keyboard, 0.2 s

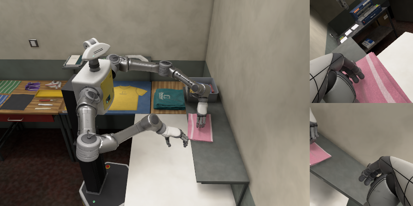R 126 1004 940, 20 98 0, 98 -20 0, 69, tips 12 8 134, 25 94 135, 7 94 135, -11 94 131. L 310 1120 1250, 0 100 -2, 12 2 99, 65, tips 12 -10 134, 25 -91 135, 7 -91 135, -11 -92 131. Base. Camera 1485, 0 61 80, 100 0 0

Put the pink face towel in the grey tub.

R> a1 r1 s1
